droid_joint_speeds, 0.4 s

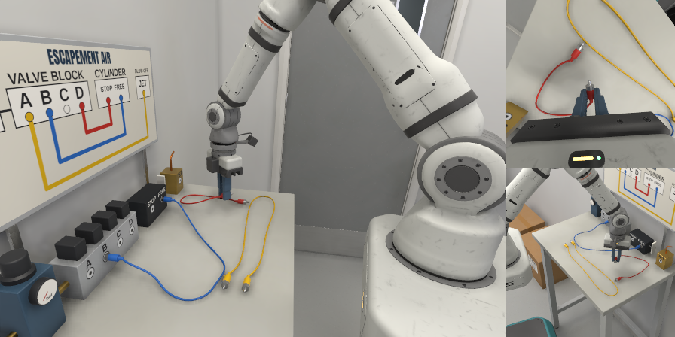R joints 16 37 109 -1 35 108, 546 -143 62, -1 -1 -100, -84 54 1, 12. Torso joints 553. Base. Camera 219 510 418, 33 -88 -36, -93 -36 4

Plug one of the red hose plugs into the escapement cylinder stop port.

[-0.15, 0.04, -0.10, -0.01, 0.04, -1.14, 1.00, 0.000, 0.000, 0.000, 0.000]
